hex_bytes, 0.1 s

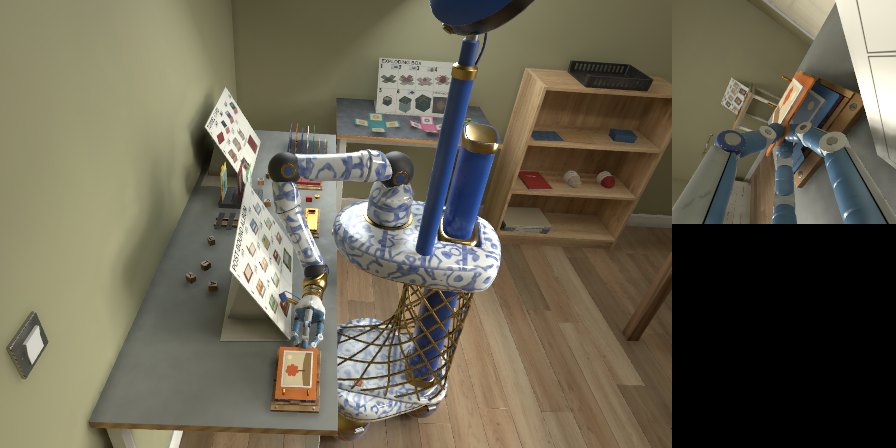R -15 1014 840, -9 17 -98, 1 98 17, 0, tips 0 -8 146, 6 4 145, -5 4 146. Base. Camera 1060, 4 59 81, 100 -7 0

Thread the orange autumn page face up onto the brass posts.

80080A8037F48007F9DC6800800800800800800800800800800800800
